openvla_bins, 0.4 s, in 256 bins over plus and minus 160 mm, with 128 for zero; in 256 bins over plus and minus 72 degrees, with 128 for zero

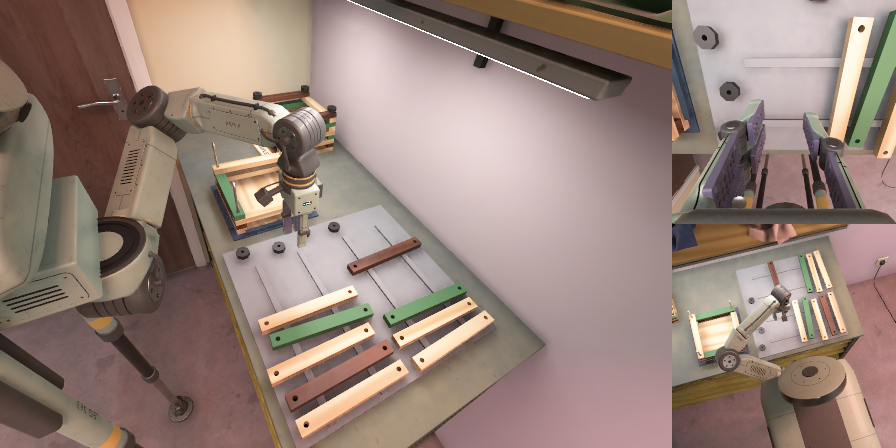R -87 19 694, -10 71 70, 48 65 -59, 38. Base. Camera 674, 10 -72 -69

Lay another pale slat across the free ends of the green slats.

153 196 106 128 129 129 80 128 128 128
